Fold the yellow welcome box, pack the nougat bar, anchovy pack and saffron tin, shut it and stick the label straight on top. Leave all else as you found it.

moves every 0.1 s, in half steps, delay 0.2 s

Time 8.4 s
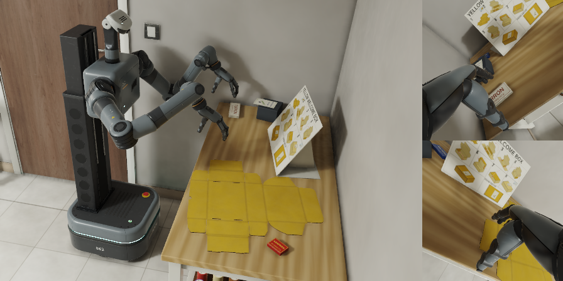C532 R512742651501600500597499477096t517487622i529606624m506607625r482607621e426719596 L528745755500600500403500524096t517513622i529394623m506393625r482393621e456766788

hold
R500496500 L500496500
R500486500e500486500 L500484500e500486500
R500470500e500470500 L500470500e498470501
R498458501e500458500 L500458500e500458500
R498450501e501454502 L498450501e504454499
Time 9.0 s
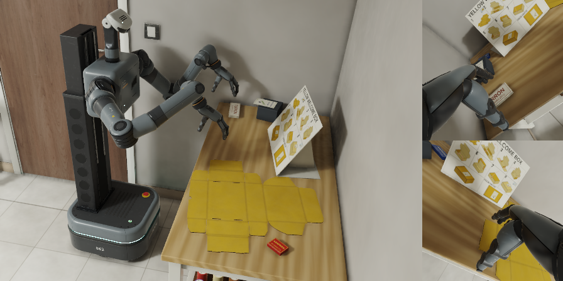C532 R512739651501600501597499477096t517487622i529606624m506607625r482607621e426715596 L528741755500600500403500524096t517513622i529394623m506393625r482393621e456762788

R500446500e503452500 L500448500e506452498
R500450500e500454500 L500452500e504454499
R500458500e500458500 L500458500e500458500
R500460500e500460500 L498460501e498458501
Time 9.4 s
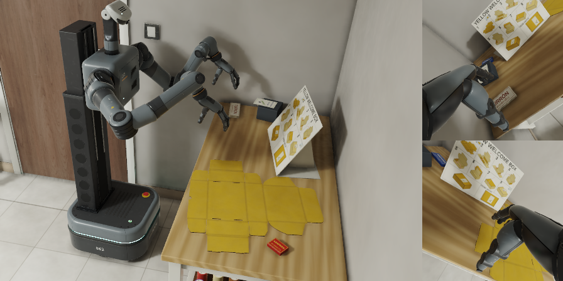C532 R512726651501600501597499477096t517487622i529606624m506607625r482607621e426705596 L528729755500600500403500524096t517513622i529394623m506393625r482393621e457752788

R500458500e500458500 L497458500e500458500
R500460500e500458500 L499460498e500460500
R500462500e500460500 L500462500e500460500
R500462500e500462500 L500462500e500460500
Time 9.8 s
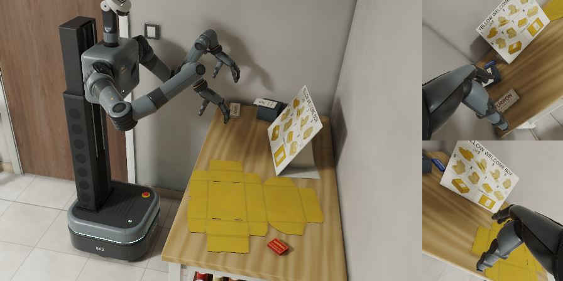C532 R512718651501600500597500477096t517487622i529606624m506607625r482607621e426696596 L528721755500600500403500524096t517513622i529394623m506393625r482393621e457743788

R500460500e500462500 L500460500e500460500
R498466501e497464500 L500468500e496464501
R498480501e497472500 L500480500e491474502
hold
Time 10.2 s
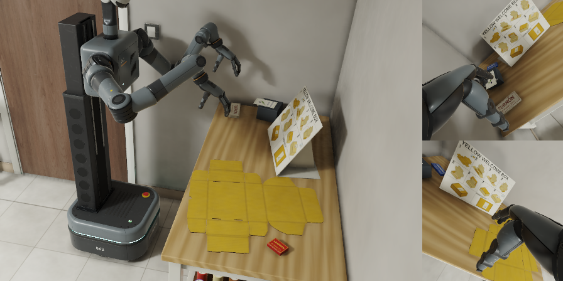C532 R512711651501600501597499477096t517487622i529606624m506607625r482607621e426688597 L528714755500600500403500524096t517513622i529394623m506393625r482393621e457735788

hold
R502500499
hold
hold
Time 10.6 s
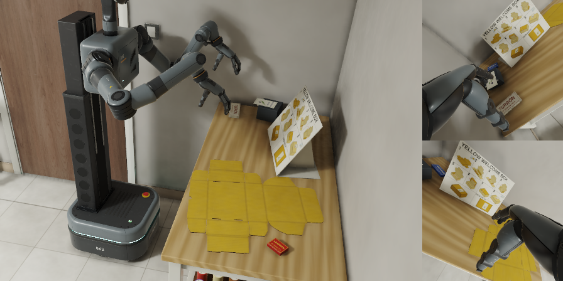C532 R512710651501600500597500477096t517487622i529606623m506607625r482607621e426686596 L528713755500600500403500524096t517513622i529394623m506393625r482393621e456733788

B500500499
B500500494
B500500485
B500500475
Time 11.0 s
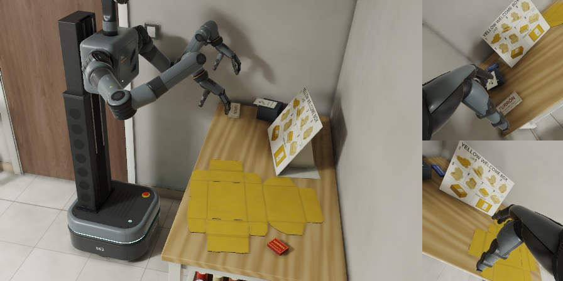C532 R511710650501600500597499476096t517487622i529606623m506607625r482607621e425686596 L528713754500600500403500525096t517513622i529394623m506393625r482393621e456733788

R498500497 B500500467
L499498496 B500500459
B500500452
R499498498 B500500445
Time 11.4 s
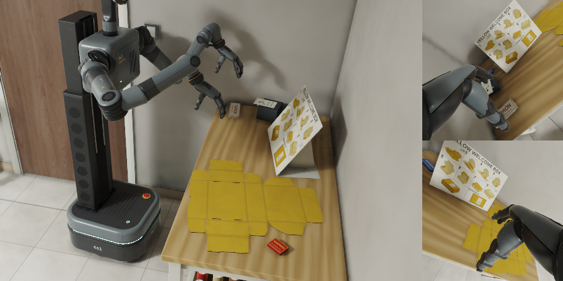C532 R505710639501600500595499468096t517487622i529606623m506607625r482607621e414686593 L531713741500600500406500533096t517513622i529394623m506393625r482393621e462733781

B500500440
B500500434
R497500500 L499500498 B500500429
B500500425
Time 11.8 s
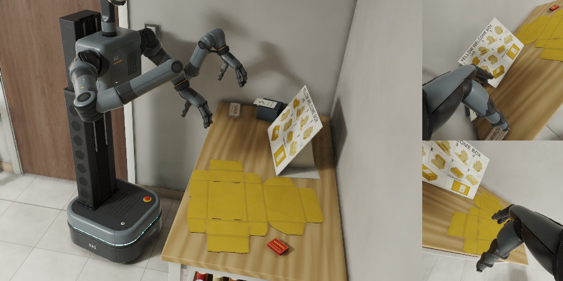C532 R486710615501600500586500449096t517487622i529606623m506607625r482607621e391686589 L533713709500600500415500552096t517513622i529394623m506393625r482393621e472733765

B500500421
B500500419
R499500498 L499498498 B500500417
B500500416
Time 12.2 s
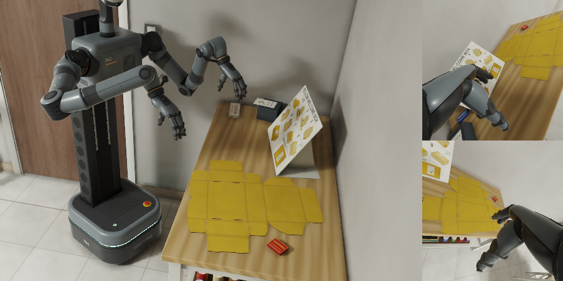C532 R459710593501600500572500430096t517487622i529606623m506607625r482607621e360686590 L527713673500600500429500571096t517513622i529394623m506393625r482393621e481733743

B500500417
B500500419
B500500421
B500500424
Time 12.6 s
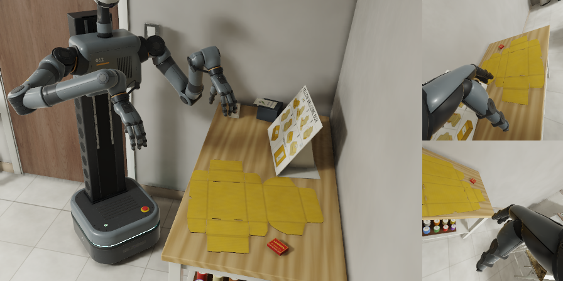C532 R429710578501600500555500416096t517487622i529606623m506607625r482607621e329686599 L513713642500600500446500584096t517513622i529394623m506393625r482393621e484733717

B500500428
R501498502 L501500502 B500500432
B500500439
L502500503 B500500445
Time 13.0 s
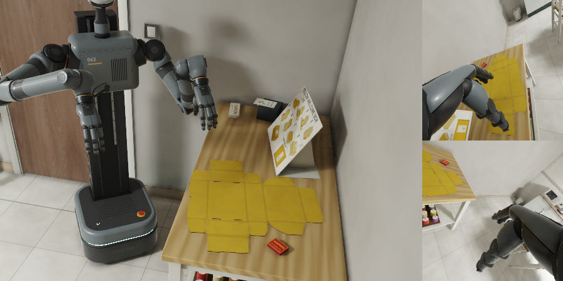C532 R398710571501600500535500406096t517487622i529606623m506607625r482607621e305686613 L494713615500600500466500594096t517513622i529394623m506393625r482393621e482733694

B500500452
B500500459
R503500500 B500500466
B500500475
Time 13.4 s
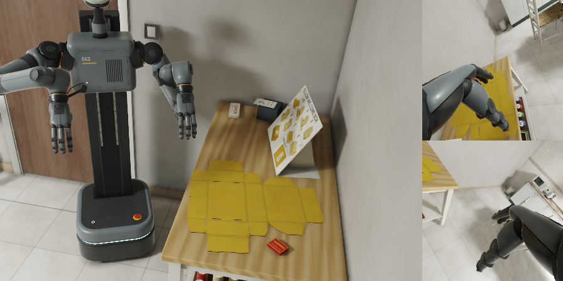C532 R374710571501600500519499402096t517487622i529606623m506607625r482607621e290686626 L476713598500600500482500598096t517513622i529394623m506393625r482393621e477733679

L501500502 B500500484
R504500502 L504500502 B500500493
B502500499
B508500500
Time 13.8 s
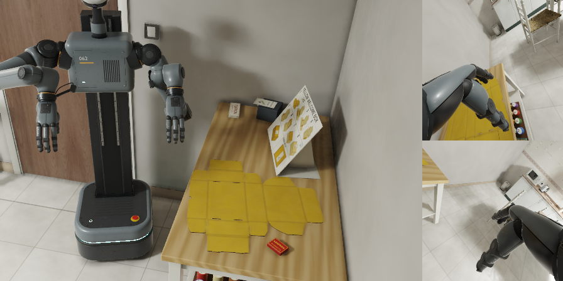C532 R368710571501600500515499401096t517487622i529606623m506607625r482607621e285686631 L471713595501600500486500599096t517513622i529394623m506393625r482393621e475733674

R500500497 L500500500 B515500501
B523500500
B530500500
B537500500
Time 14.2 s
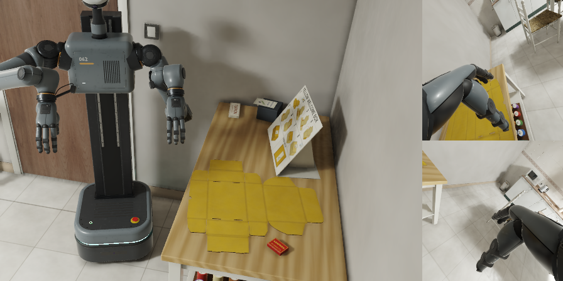C532 R369710565501600499515499401096t517487622i529606623m506607625r482607621e286686625 L472712590500600500486500599096t517513622i529394623m506393625r482393621e476733669

B542500501
B548500500
B553500500
B558500500
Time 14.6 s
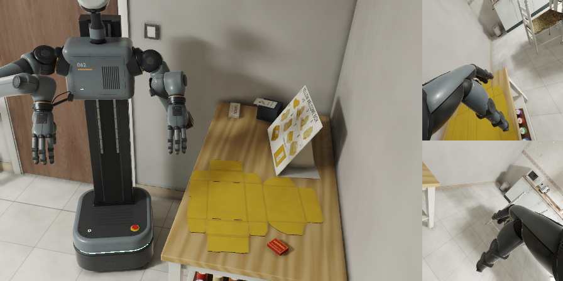C532 R372710547501600499515499401096t517487622i529606623m506607625r482607621e289686607 L475713572500600500486500599096t517513622i529394623m506393625r482393621e478733651

R500502497 B562500500
B567500500
B568500500
B570500500
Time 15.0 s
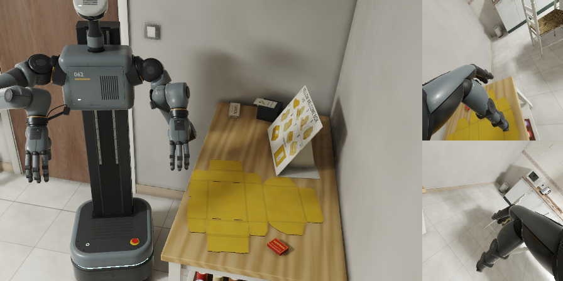C532 R376710517501600499515499401096t517487622i529606623m506607625r482607621e293686580 L479713541500600500486500599096t517513622i529394623m506393625r482393621e482733624

B571500500
B572500500
B572500500
B570500500
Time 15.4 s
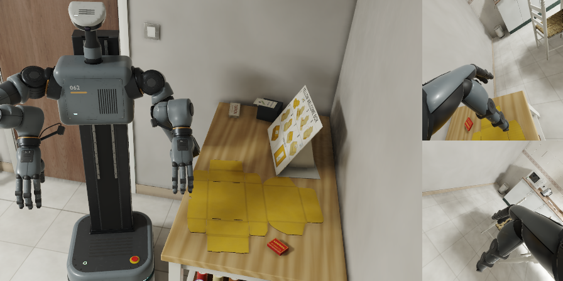C532 R380710490501600499515499401096t517487622i529606623m506607625r482607621e298686549 L483713514500600500486500599096t517513622i529394623m506393625r482393621e487733593

B569500500
B566500500
B562500500
B558500500
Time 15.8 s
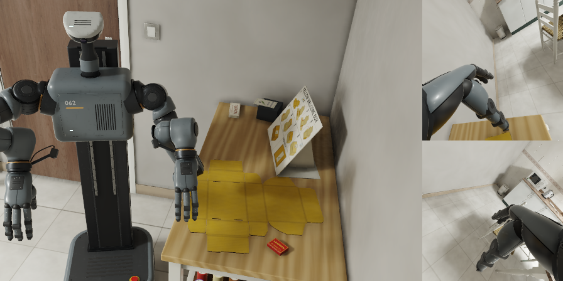C532 R385710456501600500515500401096t517487622i529606623m506607625r482607621e302686519 L488713480500600500486500599096t517513622i529394623m506393625r482393621e491733563

L500498503 B554500500
B549500500
B543500500
B537500500
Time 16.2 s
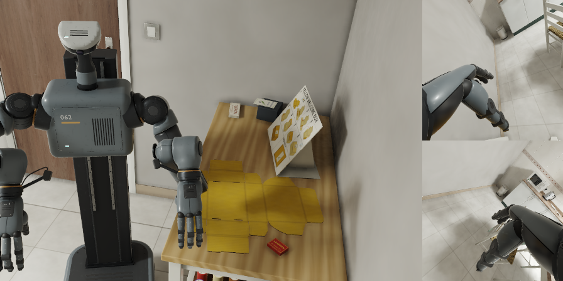C532 R389710434501600500515500401096t517487622i529606623m506607625r482607621e305686496 L492713458500600500486500599096t517513622i529394623m506393625r482393621e495733540

B530500500
B523500501
B516500501
B509500500
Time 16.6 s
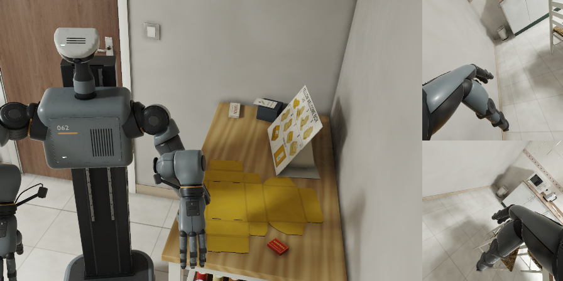C532 R390710422501600500515500401096t517487622i529606623m506607625r482607621e308686482 L493713446500600500486500599096t517513622i529394623m506393625r482393621e497733526

B502500501
B499500505
B498500511
B497500518
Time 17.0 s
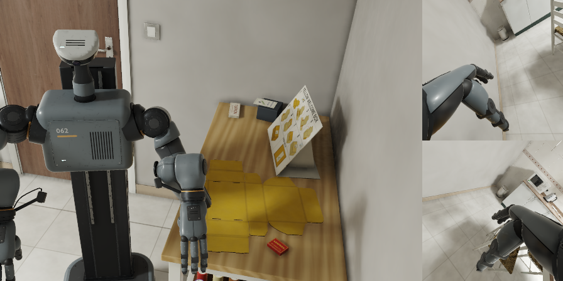C532 R392710421501600500516499401096t517487622i529606623m506607625r482607621e308686480 L495713446500600500485500599096t517513622i529394623m506393625r482393621e497733525

B496500525
R503500500 L503500500 B495500531
B494500537
R501498502 B493500542
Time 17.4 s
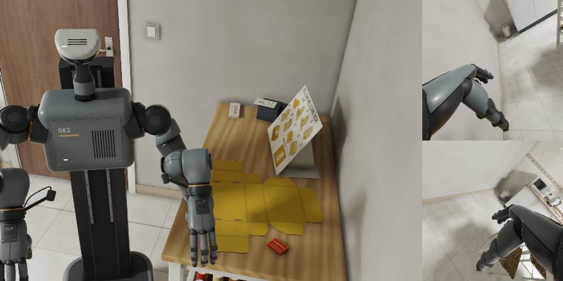C532 R401710422501600500522500403096t517487622i529606623m506607625r482607621e314686475 L502713453500600500479500598096t517513622i529394623m506393625r482393621e500733533

L500500503 B492500547
L501500502 B491500552
R501500502 B491500558
B490500563
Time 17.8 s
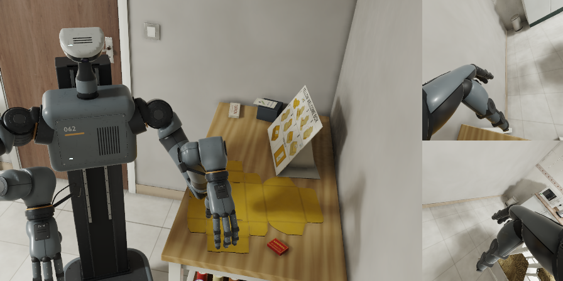C532 R424710427501600500538500407096t517487622i529606623m506607625r482607621e327686467 L518713475500600500463500593096t517513622i529394623m506393625r482393621e503733550

L501500502 B489500566
B489499570
B488499575
L500500503 B488499577
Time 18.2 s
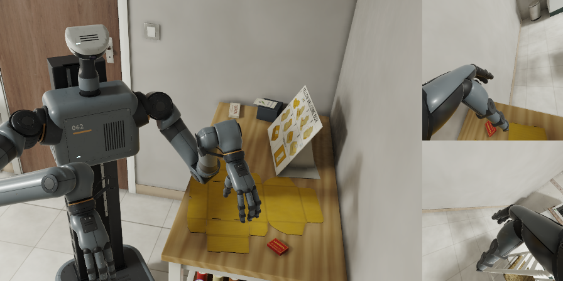C532 R447710437501600500553500415096t517487622i529606623m506607625r482607621e347686458 L532713500500600500448500585096t517513622i529394623m506393625r482393621e503733574

R501498502 B487499579
B487499582
B486499584
B486499586
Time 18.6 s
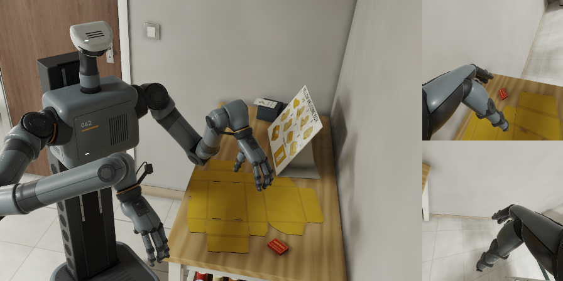C532 R475710456501600500572500430096t517487622i529606623m506607625r482607621e373686454 L543713538500600500429500571096t517513622i529394623m506393625r482393621e497733603

B486499586
R500500500 B486499587
B486499586
B486499586
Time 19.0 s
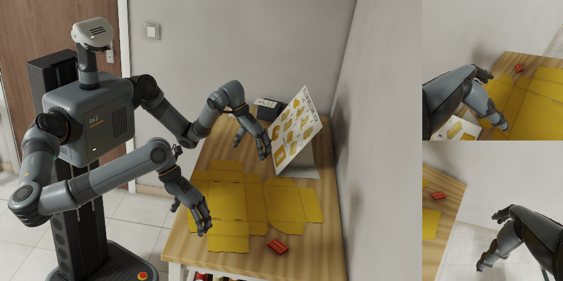C532 R502710488501600500589500454096t517487622i529606623m506607625r482607621e402686456 L543713586500600500412500547096t517513622i529394623m506393625r482393621e483733632

B487499586
B487499584
B487499581
B487499578
